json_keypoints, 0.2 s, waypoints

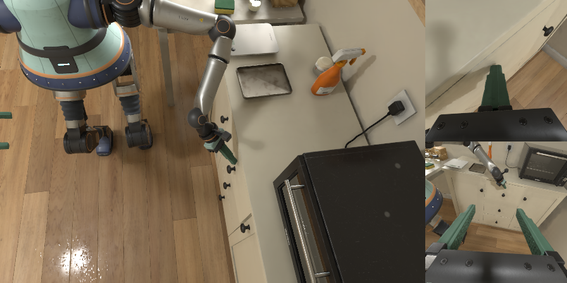R 418 -88 451, -7 94 -33, 99 9 6, 80. L 467 532 169, 43 54 -73, 79 -62 0, 0. Camera 805 336 1104, -41 13 -90, 15 99 7
{"right": {"points": [426.7, -201.1, 490.6, 368.6, -92.9, 448.1, 468.0, -83.4, 454.3]}, "left": {"points": [415.9, 466.9, 255.7, 474.8, 525.6, 168.7, 459.1, 538.0, 168.7]}}

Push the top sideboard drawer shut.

{"left": {"points": [416.3, 471.6, 255.7, 475.2, 530.4, 168.7, 459.4, 542.7, 168.7]}}
